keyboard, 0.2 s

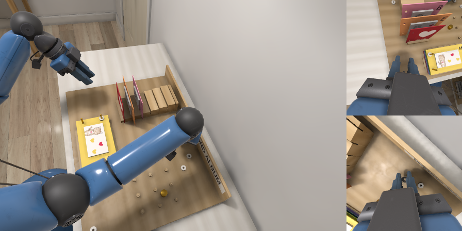R 127 645 346, 11 95 29, 94 0 -34, 16. L -222 568 521, 58 82 0, 0 0 -100, 24. Base. Camera 692, 12 82 56, 99 -14 0

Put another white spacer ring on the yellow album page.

R> a41 r7 w5 x16
